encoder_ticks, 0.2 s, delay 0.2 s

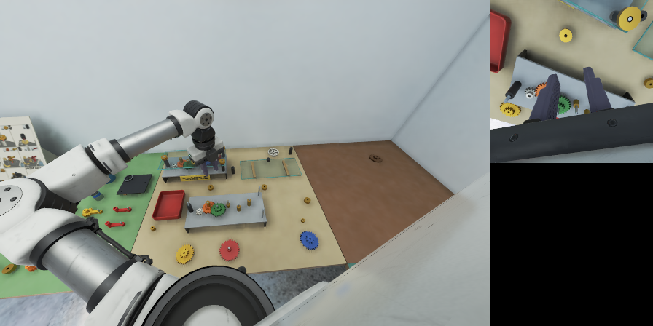R joints -45 101 83 114 77 92 94, 669 -100 146, 0 0 -100, 28 -96 0, 32. Torso joints 560. Base. Camera 243 -35 594, 64 -31 -71, -43 -90 0
1533,3195,2996,3347,2927,3090,3114,32,560,0,0,2048

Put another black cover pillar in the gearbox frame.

1705,3206,3045,3179,2935,3075,2942,32,560,0,0,2048
